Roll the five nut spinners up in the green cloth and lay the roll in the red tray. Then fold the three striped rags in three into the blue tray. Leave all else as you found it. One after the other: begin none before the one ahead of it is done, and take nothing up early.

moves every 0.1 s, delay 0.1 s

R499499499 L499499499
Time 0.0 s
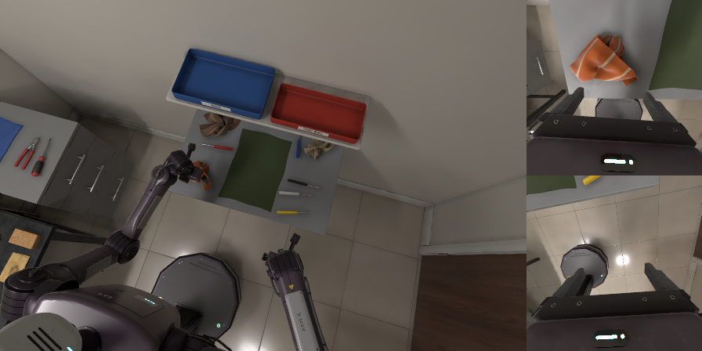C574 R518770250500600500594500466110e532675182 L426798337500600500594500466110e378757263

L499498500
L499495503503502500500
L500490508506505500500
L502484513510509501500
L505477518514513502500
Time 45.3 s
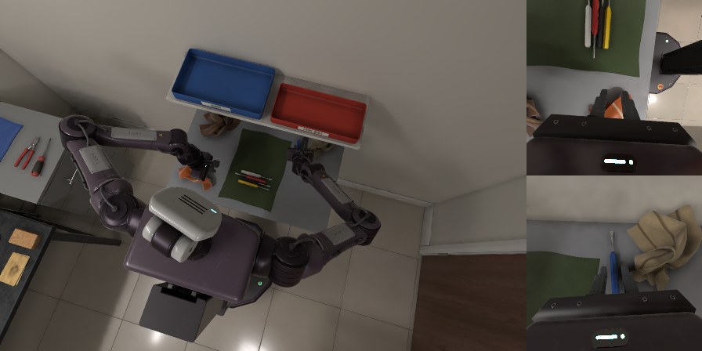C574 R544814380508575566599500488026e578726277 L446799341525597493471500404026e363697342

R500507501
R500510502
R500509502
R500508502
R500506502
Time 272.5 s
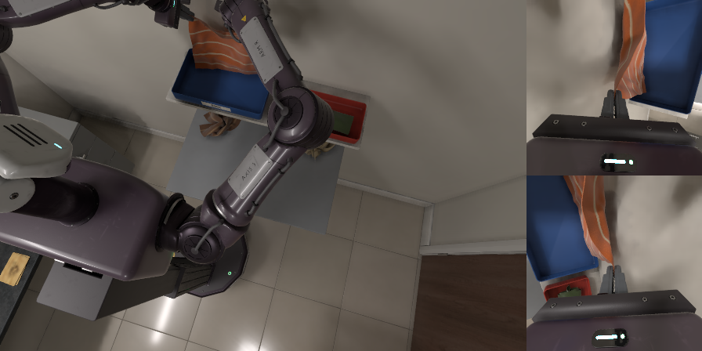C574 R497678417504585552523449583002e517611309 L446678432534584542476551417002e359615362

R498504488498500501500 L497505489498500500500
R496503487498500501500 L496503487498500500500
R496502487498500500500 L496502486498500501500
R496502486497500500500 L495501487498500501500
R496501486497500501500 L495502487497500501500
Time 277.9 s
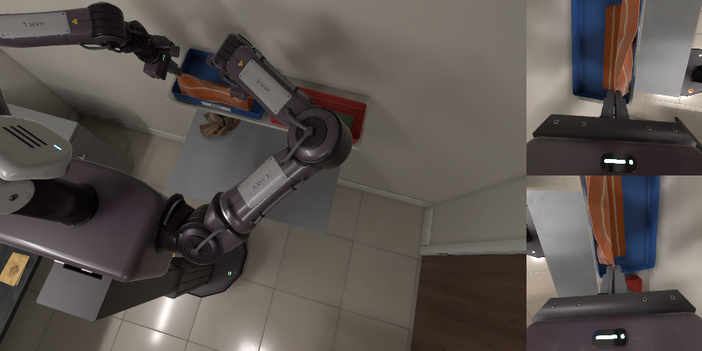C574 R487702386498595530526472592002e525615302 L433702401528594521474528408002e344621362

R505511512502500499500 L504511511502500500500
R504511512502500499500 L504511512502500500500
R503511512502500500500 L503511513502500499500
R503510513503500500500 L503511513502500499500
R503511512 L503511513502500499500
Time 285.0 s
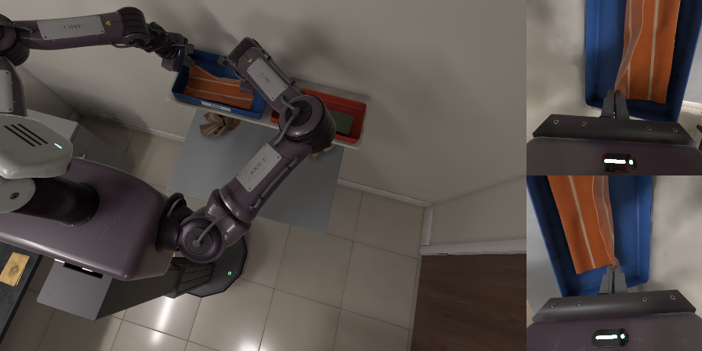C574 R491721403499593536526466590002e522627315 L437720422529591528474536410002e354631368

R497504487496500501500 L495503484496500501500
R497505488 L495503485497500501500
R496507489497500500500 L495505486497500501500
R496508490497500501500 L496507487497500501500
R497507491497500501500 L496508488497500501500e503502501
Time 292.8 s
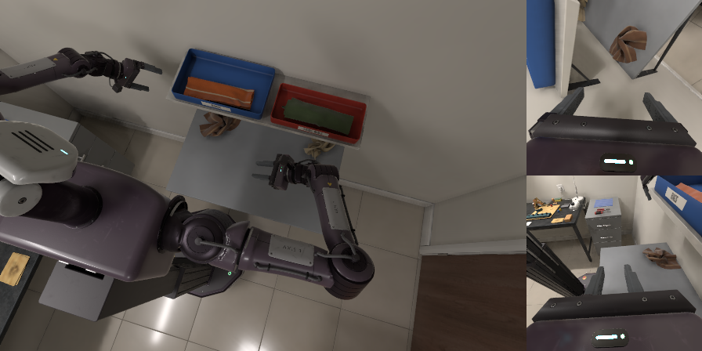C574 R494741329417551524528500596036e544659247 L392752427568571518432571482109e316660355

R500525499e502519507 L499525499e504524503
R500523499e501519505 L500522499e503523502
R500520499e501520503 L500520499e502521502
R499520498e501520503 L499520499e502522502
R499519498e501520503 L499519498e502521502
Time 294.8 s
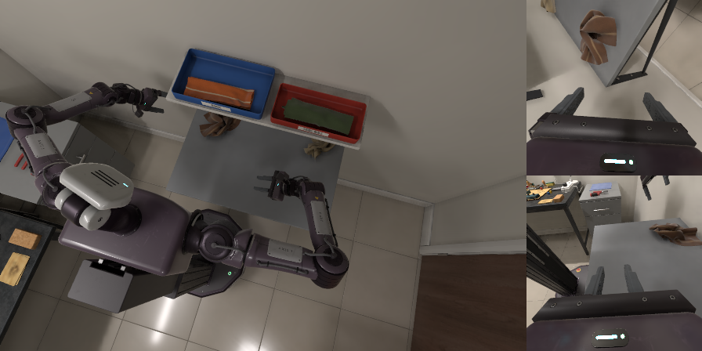C574 R494787329417550524528500596036e544704248 L392798427568571518432571482109e316705355

R500517499e500520501 L500517499e501520501
R500513499e500520498 L499513499e500518500
R499508499e500514499 L499508500e501512501
R499503499 Le502506502
hold
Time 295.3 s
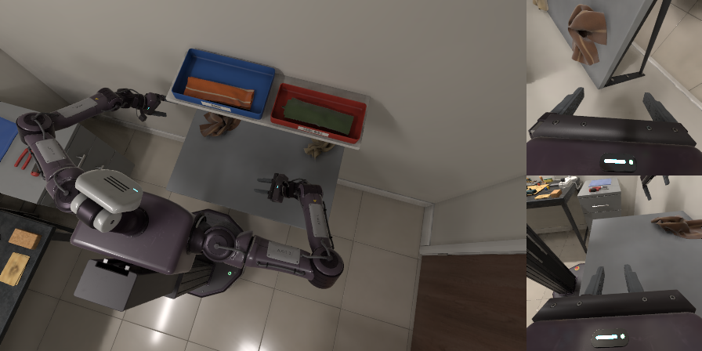C574 R494795329417550524528500596036e544714246 L392806427568571518432571482109e315715355

hold
hold
hold
L505503498
L511507497
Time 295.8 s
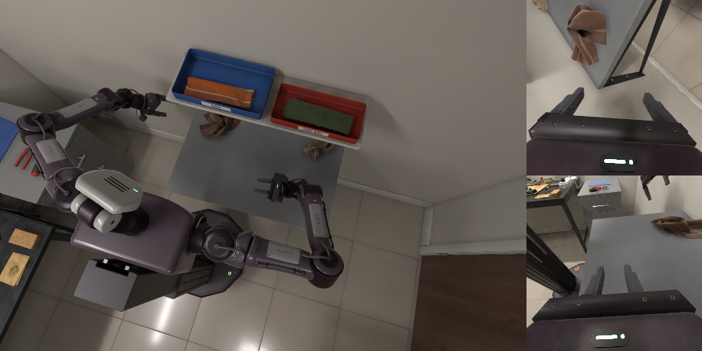C574 R494796329417550524528500596036e544714247 L392807427568571518432571482109e316715355

L518510497
L523513497
L526515497
L527515497
L527515497
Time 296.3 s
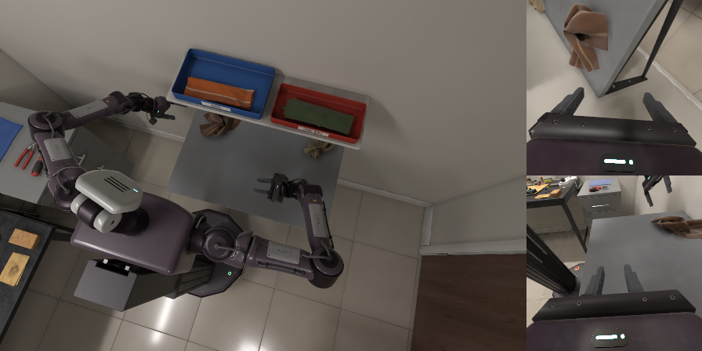C574 R494796329417551524528500596036e544714247 L402813426568571518432571482109e321719359

L526516496
L526516496
L526515496
L522515497
L517515497
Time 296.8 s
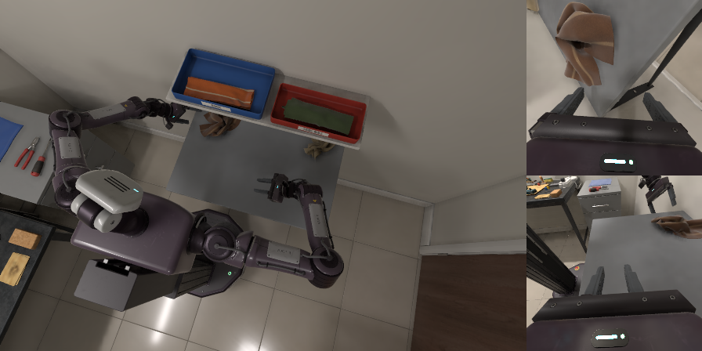C574 R494796329417550524528500596036e544714247 L417822424568571518432571482109e331726363

L510513497
L505511498
L502509498
L502507498
L501504499
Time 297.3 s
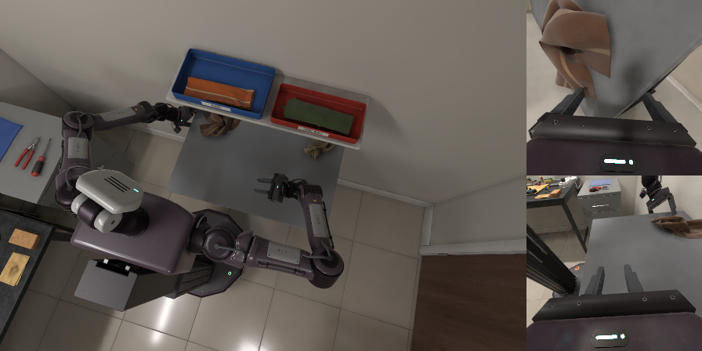C574 R494796329417550524528500596036e544714247 L423829423568571518432571482109e337731364

hold
hold
hold
L499500499
hold
L499500499
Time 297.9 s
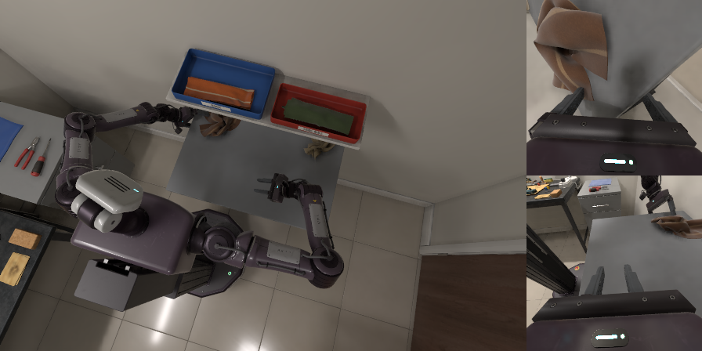C574 R494796329417550524528500596036e544714247 L424831423568571518432571482109e338732364

L499500499
L499501499
hold
hold
L499500499
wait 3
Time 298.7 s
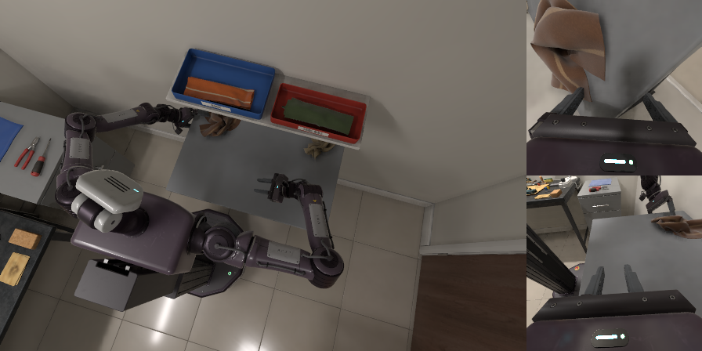C574 R494796329417550524528500596036e544714247 L424831423568571518432571482109e338733364

hold
L499500500501500499500
L497501501501500498500
L495502502501500496500
L494502502501500495500
L494501502502500495500
L493501502502500494500
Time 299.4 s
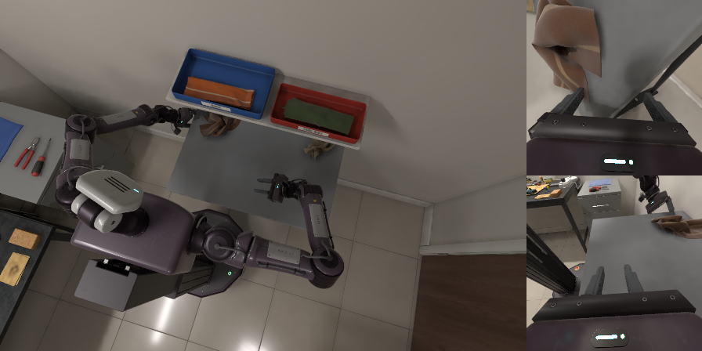C574 R494796329417550524528500596036e544714247 L422832424572567519436575483110e337735363

L493501502502500493500
L493501503502500493500
L493500503502500493500
L493500503502500492500
L493501503502500492500
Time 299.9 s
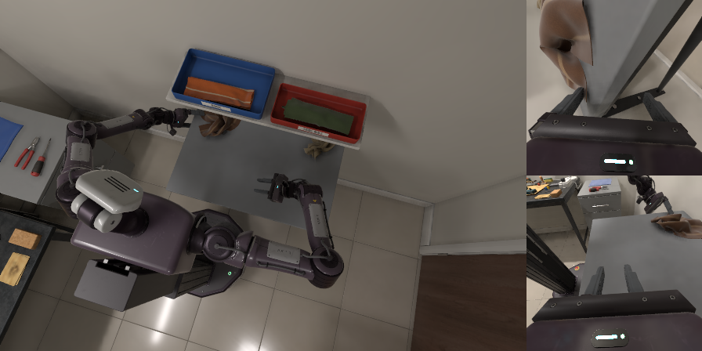C574 R494796329417550524528500596036e544714247 L419833426580556521445583486109e336740360

L494500503502500492500
L493500503502499492500
L493500502502499493500
L494500502502500493500
L494499503502500493500
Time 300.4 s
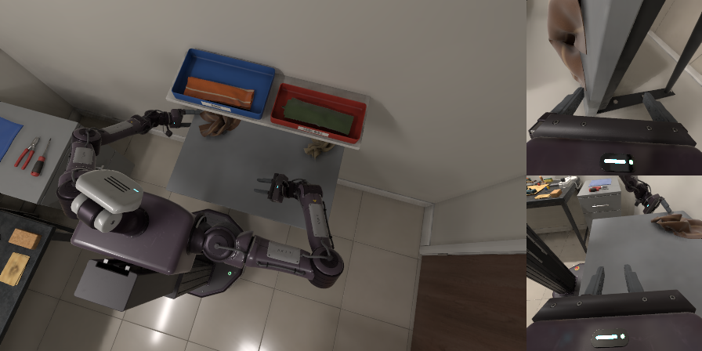C574 R494796329417550524528500596036e544714247 L415834428587544523458590489109e336748356

L494501502502500493500
L494501502502500494500
L496500501502500495500
L496499502502500496500
L497500501501500497500
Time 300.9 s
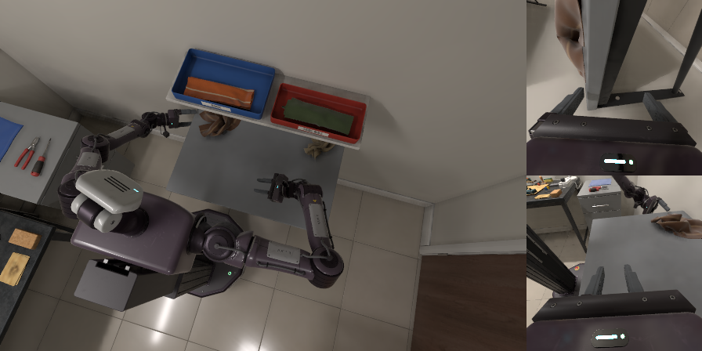C574 R494796329417550524528500596036e544714247 L413834429592532524469595492109e341755353

hold
hold
L499498499
hold
hold
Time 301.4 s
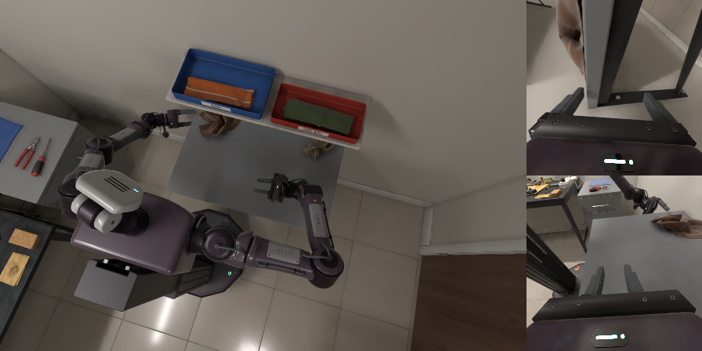C574 R494796329417550524528500596036e544714247 L412834430592530524471596493109e343758352

L500494499499502502500
L500490498499503505500
L502490498499504507500
L505492496498505507500
L509494496498504506500
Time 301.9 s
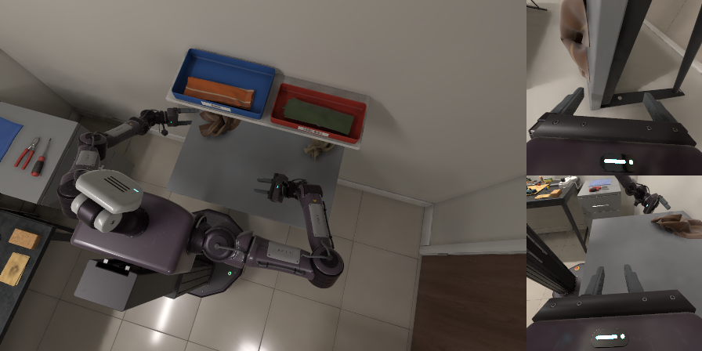C574 R494796329417550524528500596036e544714247 L413831429591536520465593493109e339751355

L512497495499503505500
L514498495499503505500
L513499495499503504500
L509502496499502503500
L505505498
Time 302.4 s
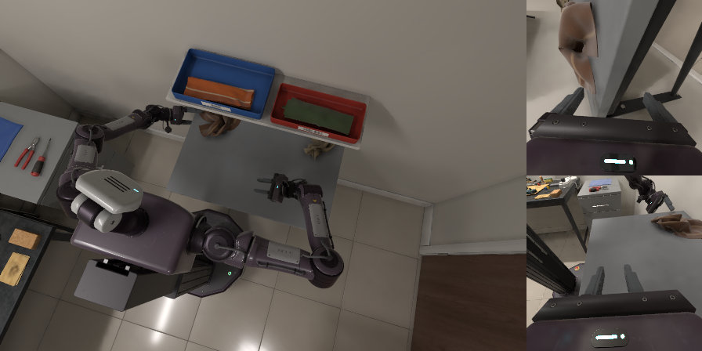C574 R494796329417550524528500596036e544714247 L419830427588545514455589493109e340745359

L502506499
L500506499500501500500
hold
L499500499500500500500
hold
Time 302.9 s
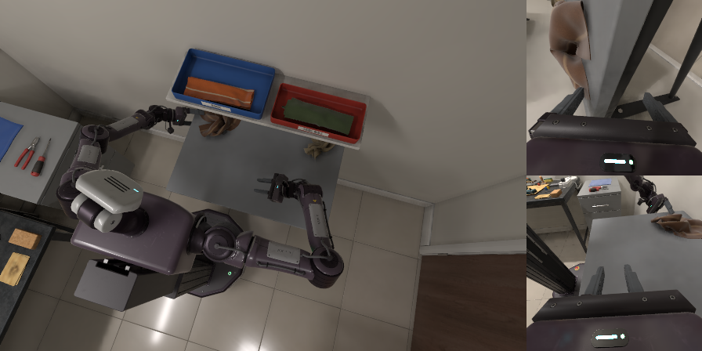C574 R494796329417550524528500596036e544714247 L421833427588546512454589494109e343747360

hold
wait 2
L499500499
L499501499
hold
hold
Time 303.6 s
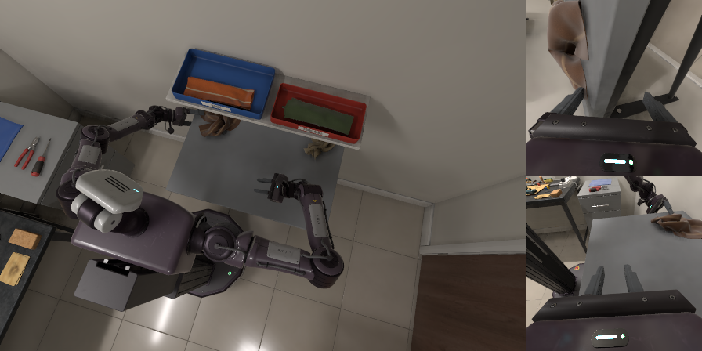C574 R494796329417550524528500596036e544714247 L421834427588547512454588493109e343747359

L500500499
hold
L499501499
hold
hold
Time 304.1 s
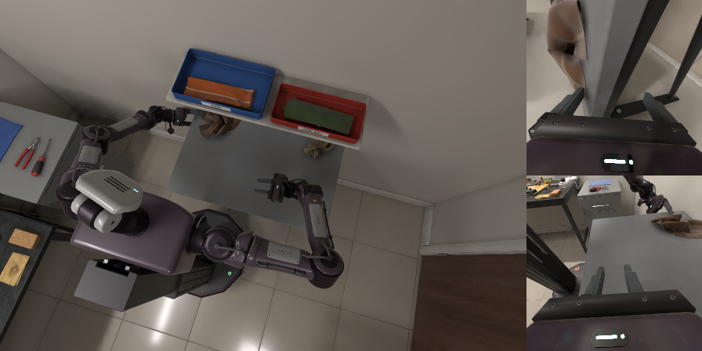C574 R494796329417550524528500596036e544714247 L421834427588546512454589493110e344748359

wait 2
L497501499
L496501500
L493501500
R499499499 L491501501
L490501501
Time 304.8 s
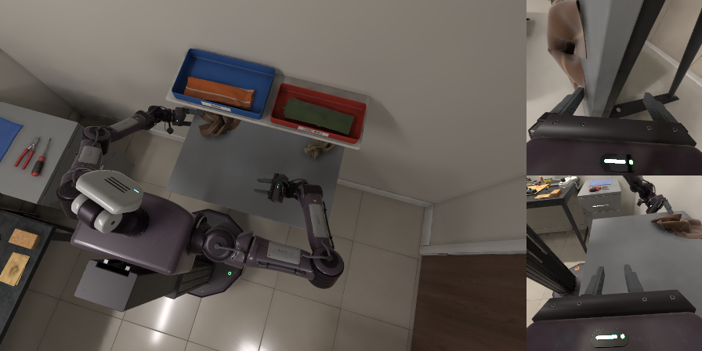C574 R494796329417550524528500596036e544714247 L419834427588546512454589494110e344748359

L490501501
L489501502
L489501502
L489501502
L489501501
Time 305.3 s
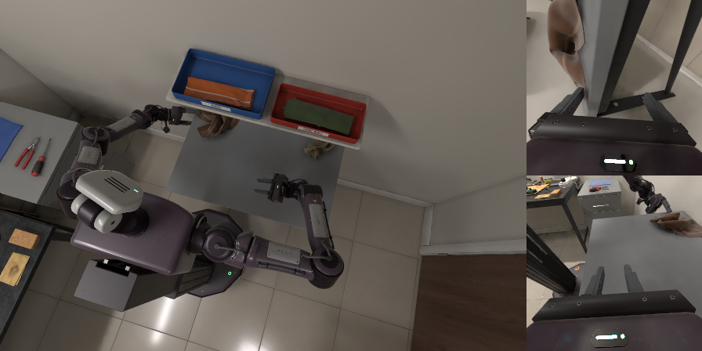C574 R494796329417550524528500596036e544714247 L415834429588546512454589494110e343748359

L489501501
L489501501
L491501501
L493501501
hold
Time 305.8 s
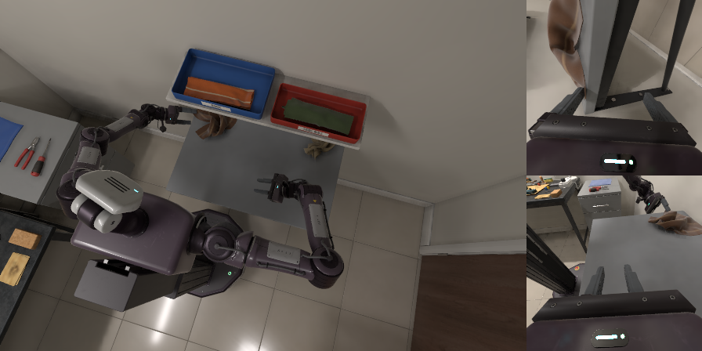C574 R494796329417550524528500596036e544714247 L411834430588546512454589494110e342749358

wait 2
L496501499
L494501500
L493501501
L493501501
L493501500
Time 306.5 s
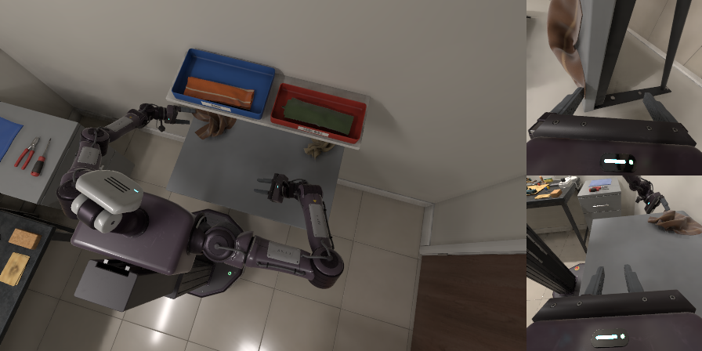C574 R494796329417550524528500596036e544714247 L409834430588546512455589494110e343749358

L494500500
L496498500
hold
hold
L500499499
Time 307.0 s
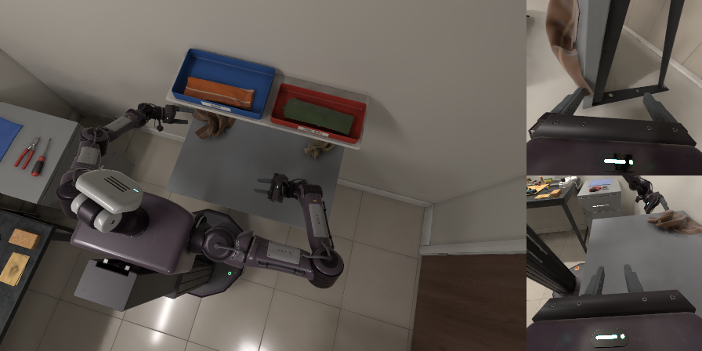C574 R494796329417550524528500596036e544714247 L407834431588547512454588493109e342749358

hold
L500498499500500499493
L501495499500500498500
L503492499501500497500
L503491500501500496500
L504491500501500495500
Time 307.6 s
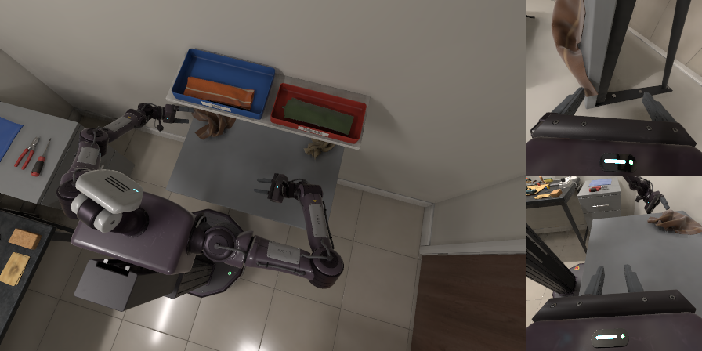C574 R494796329417550524528500596036e544714247 L408832431589544512457590494102e342749358

L505491499501500495493
L504490499501500495500
L503490499501500495493
L503490500501500495500
L504491500500500495493
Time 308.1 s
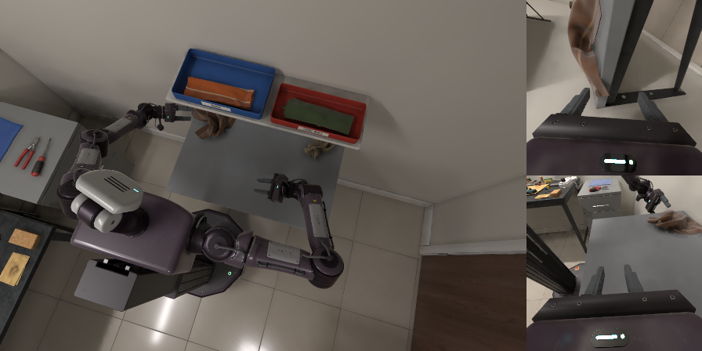C574 R494796329417550524528500596036e544714247 L411828431593535513465594495088e342751357

L504491499500500495500
L503492499501500496493
L502493499501500497500
L501496499500500498493
hold
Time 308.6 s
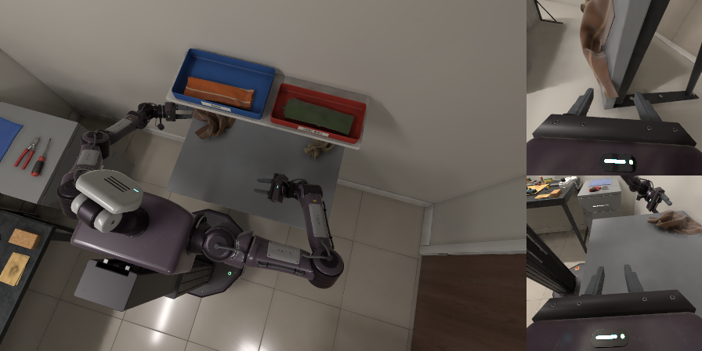C574 R494796329417550524528500596036e544714247 L413824432595528513472596496068e342752356

L500499499500500500493
hold
L499498499500500500493
hold
L499499499500500500493
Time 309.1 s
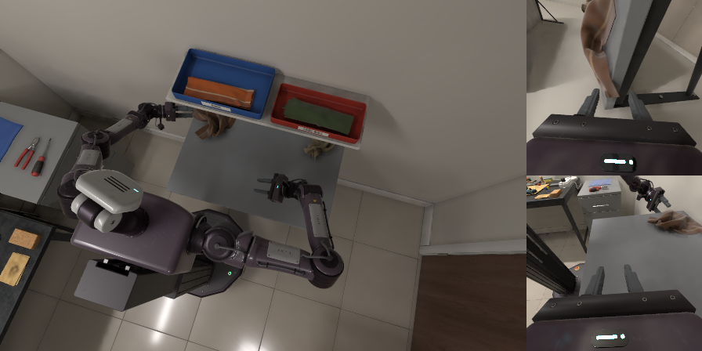C574 R494796329417550524528500596036e544714247 L413824432595528513472596496053e343752356

hold
L500499498500500500493
hold
L499498499501500500493
hold
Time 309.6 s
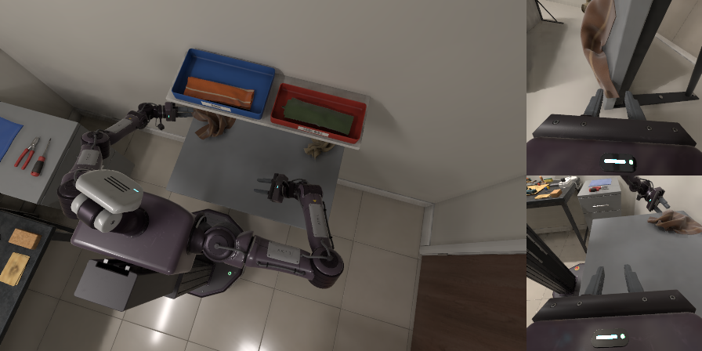C574 R494796329417550524528500596036e544714247 L413824431595528513472596496033e342752356

L499499499500500500493
hold
hold
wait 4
L501499498501496495500
L502499498502492491500
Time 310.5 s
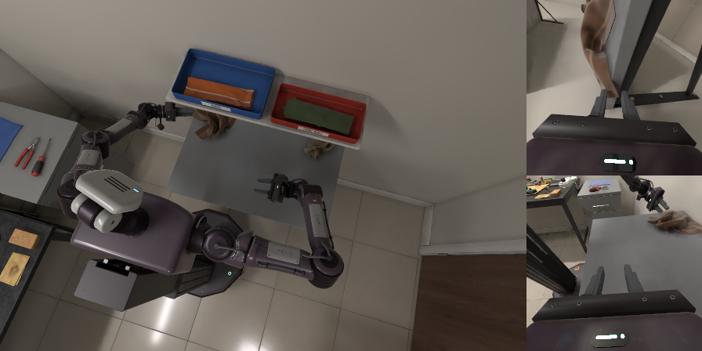C574 R494796329417550524528500596036e544714247 L413824432595528513472596496025e342752356

L501499497503491489500
L500498498503491489500
L500499497503491489500
L500498498503491490500
L500498498
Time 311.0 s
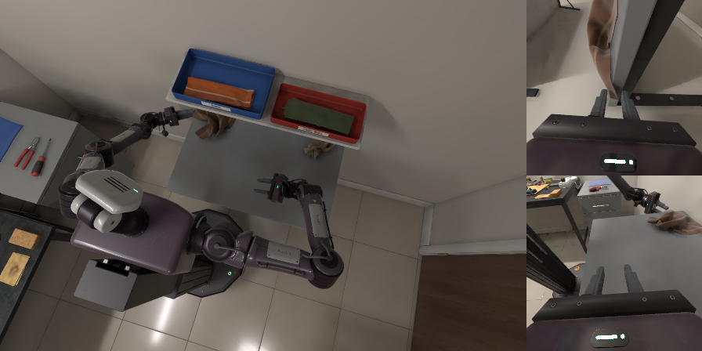C574 R494796329417550524528500596036e544714247 L413824431595509529491600498025e343761349

L499496499500498498500
L499495500
L499496499
L499496499
L500497498
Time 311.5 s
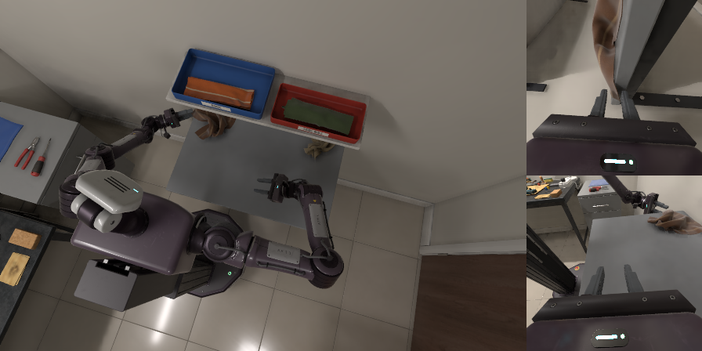C574 R494796329417550524528500596036e544714247 L414822431594504534497600498025e342763347

hold
L499498499
hold
hold
L499499499501500500493
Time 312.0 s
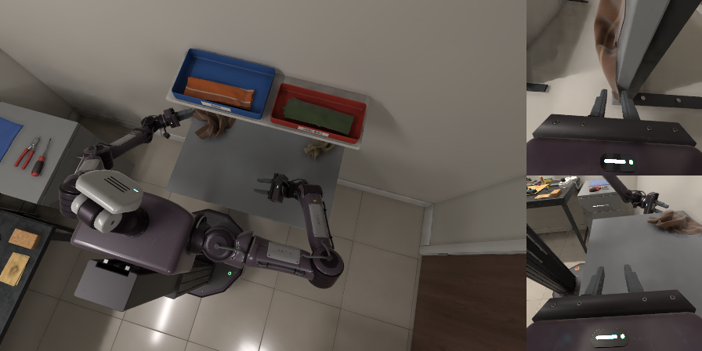C574 R494796329417550524528500596036e544714247 L414822431594504534497600498025e341763347

L499498499
L500498499500500500500
hold
L499499499
L499499499500500500493
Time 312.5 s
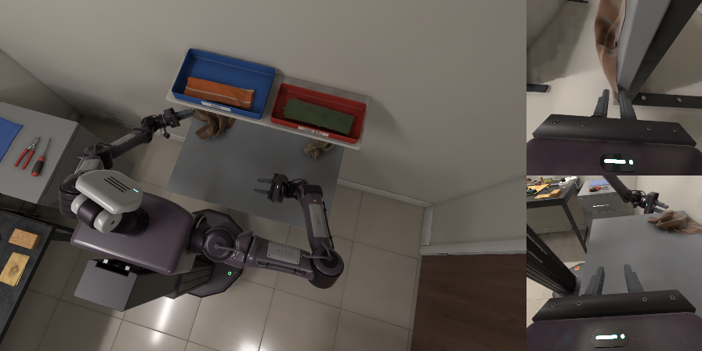C574 R494796329417550524528500596036e544714247 L414822431594504534497600499018e341762347

hold
L500499499500500500496
hold
L499499499500500500497
L499499499
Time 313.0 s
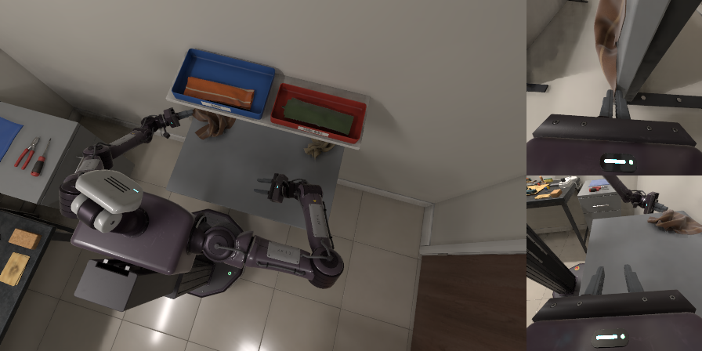C574 R494796329417550524528500596036e544714247 L414822431594504534496600499002e341762347

hold
hold
L500493498498500500500
L500487496496499502504
L498483495494499503500
L498480494493499503500
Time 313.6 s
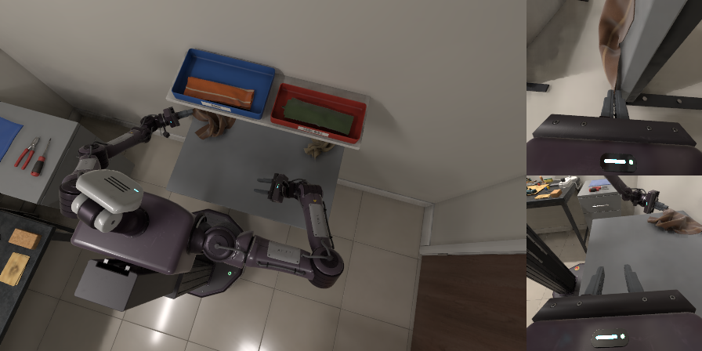C574 R494796329417550524528500596036e544714247 L414819430594506535495600496002e335759347

L499479494492498503500
L500479494492498504500
L500480492491498504500
L500480490491498504500
L501480487489498505500e482475500
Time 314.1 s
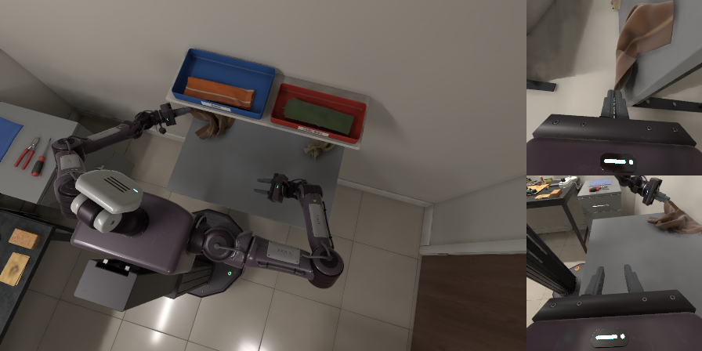C574 R494796329417550524528500596036e544714247 L414808427591518537489597480002e320746347

L503481484488498506500e483474499
L504483480487497506500e485478497
L505484477486497506500
L505485476485497507500
L505486475485497507500
